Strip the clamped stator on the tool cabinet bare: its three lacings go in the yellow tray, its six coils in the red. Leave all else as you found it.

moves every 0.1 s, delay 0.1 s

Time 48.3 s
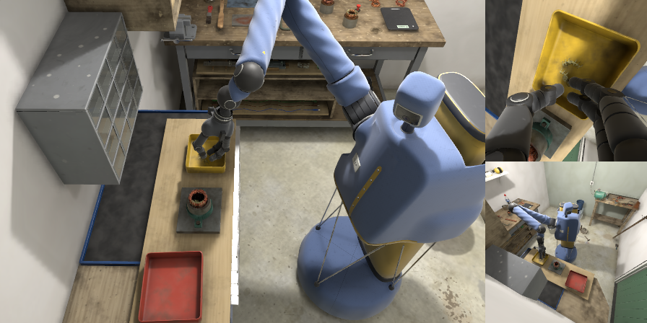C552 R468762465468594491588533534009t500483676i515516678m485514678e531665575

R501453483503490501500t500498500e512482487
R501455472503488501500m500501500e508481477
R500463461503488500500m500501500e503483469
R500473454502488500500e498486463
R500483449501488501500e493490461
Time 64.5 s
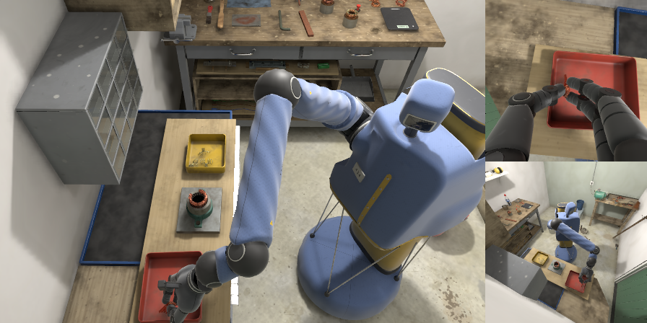C552 R454760332453588498494499600000t500488675i515510677m485511678e524667440

R507506500t500497500i500503500m500503500
R509504500t500496500i500504500m500504500
R512502501t500495500i500506500m500505500
R514496501m500504500
R514490501t500498501
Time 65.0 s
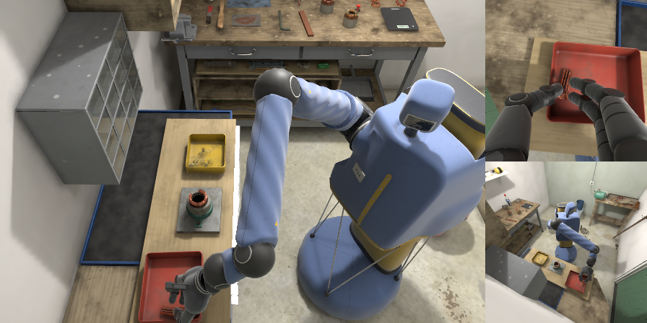C552 R458763333453588498494499600013t500481676i515517678m485516678e524666441

R510484501499502500500
R504478504499503499500m500501500
R501470512498505498500
R502466522497506497500e503485519
R503469534496507497500
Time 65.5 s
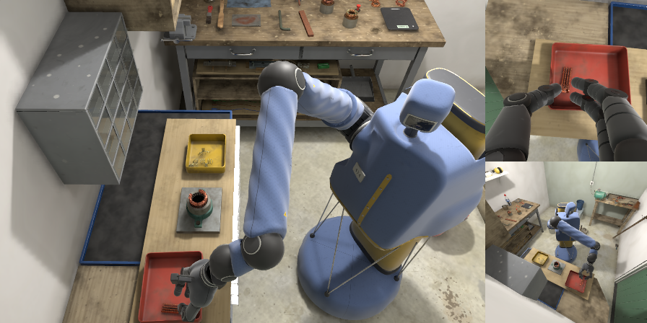C552 R461753335454589499499501600016t500480677i515518678m485518678e526662444

R503475544497508496500
R502484550497508494500e496481543
R502491551497508493500e496482545
R504495552498509493500
R504497552498509492500
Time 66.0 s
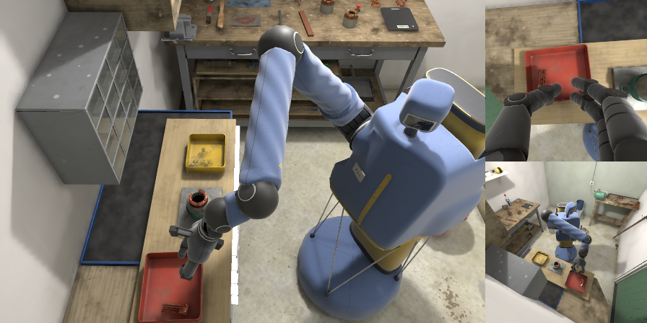C552 R463742358461592498513508599016t500480677i515518678m485519678e525651467

R503499552498509491500
R503499552499508490500
R503499551499508490500e486502544
R503499551499509490500e496497542
R503498552500509490500e502495540
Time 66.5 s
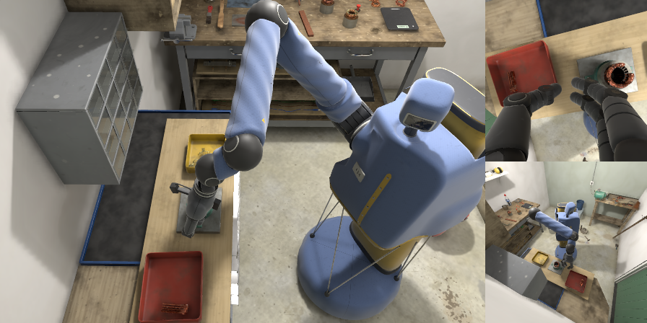C552 R465742389477597498531509595016t500480677i515518678m485519678e518649499

R503498551500509489500e498500539
R502499549500509489500e493505538
R501502546501508489500
R502506536501507491500
R502508525501505493500
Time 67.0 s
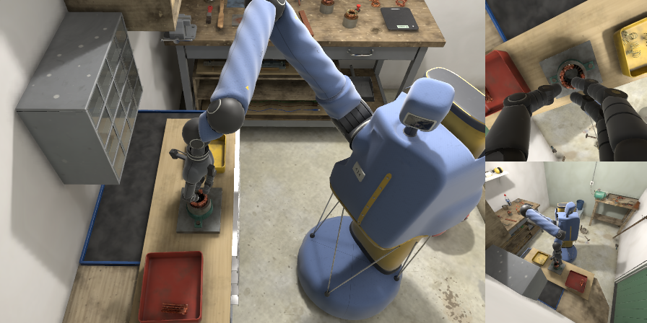C552 R466743415495600499546503589016t500480677i515519678m485519678e516651520

R502505513501503496500
R502501504501501498500
hold
hold
R501508499
